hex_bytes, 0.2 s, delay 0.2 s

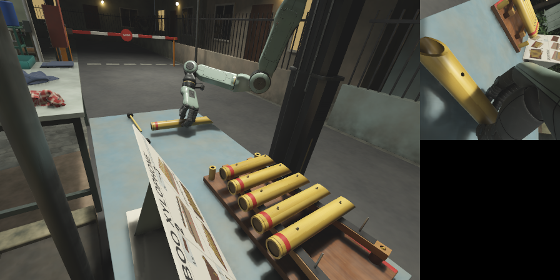R -96 409 925, -37 92 -9, 43 9 -90, 35, tips 20 29 149, 31 83 150, 9 82 150, -13 50 69. Base. Camera 463, 4 48 88, 100 -9 0

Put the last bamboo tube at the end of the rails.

844A7C6DE7A7843808D3B8008008008008008008008008007F380B7F9800800800
